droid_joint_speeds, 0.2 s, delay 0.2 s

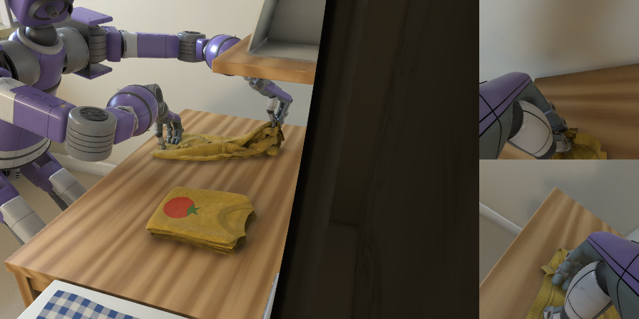R joints 110 1 -97 107 63 -50 20, 311 221 15, 0 2 -100, -3 100 2, 28, tips 15 25 124, 21 68 125, 4 69 125, -13 64 122. L joints 114 51 -78 87 48 -86 78, 638 339 102, 0 0 -100, -73 -69 0, 0, tips 15 -37 125, 21 -51 126, 3 -47 126, -13 -47 122. Torso joints 323. Base. Camera 947 -734 592, -32 81 -49, 92 39 3

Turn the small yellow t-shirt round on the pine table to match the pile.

[0.00, 0.00, 0.00, 0.00, 0.00, 0.00, 0.00, 0.70, 0.000, 0.000, 0.000, 0.000, 0.000, 0.000, 0.000, 0.000, 0.000, 0.000, 0.000, 0.000, -0.07, -0.22, -0.02, -0.17, -0.08, -0.06, 0.19, 1.00, 0.000, 0.000, 0.000, 0.000, 0.000, 0.000, 0.000, 0.000, 0.000, 0.000, 0.000, 0.000, 0.000, 0.000, 0.000, 0.00]
